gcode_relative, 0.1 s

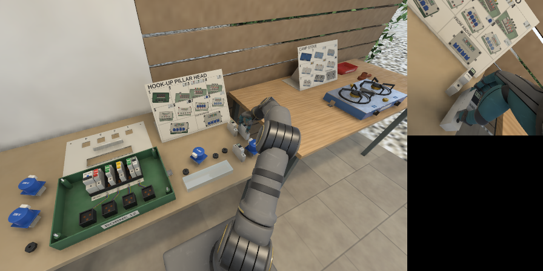R 527 -351 71, 0 0 -100, 100 0 0, 40, tips 13 10 104, 17 62 105, 3 63 105. Base. Camera 14 123 662, 64 -30 -70, -43 -90 0

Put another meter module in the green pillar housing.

G91 G1 X-0.2 Y4.4 Z21.6 A0.0 B0.0 C0.0 S24.9
